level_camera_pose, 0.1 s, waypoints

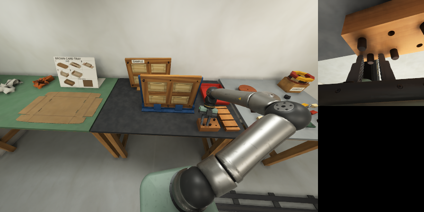R 323 636 423, -11 86 -49, 98 0 -22, 28. Base. Head -9 47. Camera 705, 0 73 68, 100 0 0
R581659356489586451598500478028 B500500500 E500500

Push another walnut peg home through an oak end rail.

R581659356489587451598500478000 E499500
